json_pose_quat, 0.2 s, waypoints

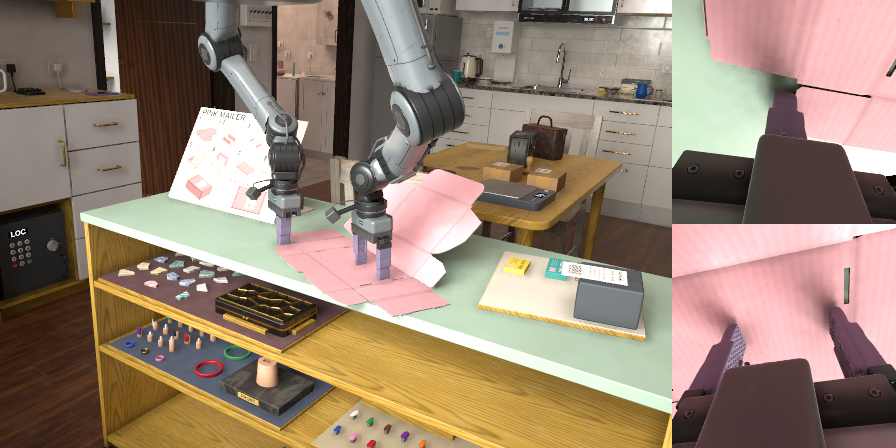R 267 -32 16, 8 0 -100, -2 -100 0, 85. L 162 210 13, 0 1 -100, -2 -100 -1, 0. Base. Camera -425 -1088 509, 47 83 -30, 88 -48 4
{"right": {"position": [0.267, -0.032, 0.016], "rotation": [0.000, 0.999, -0.009, 0.039], "gripper": 0.085}, "left": {"position": [0.162, 0.210, 0.013], "rotation": [0.004, -1.000, 0.009, 0.001], "gripper": 0.000}, "base": [0.000, 0.000, 0.000]}

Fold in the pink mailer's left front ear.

{"right": {"position": [0.267, -0.031, 0.004], "rotation": [-0.003, 0.999, -0.010, 0.044]}, "left": {"position": [0.161, 0.204, 0.026], "rotation": [-0.022, -1.000, 0.009, 0.001]}}
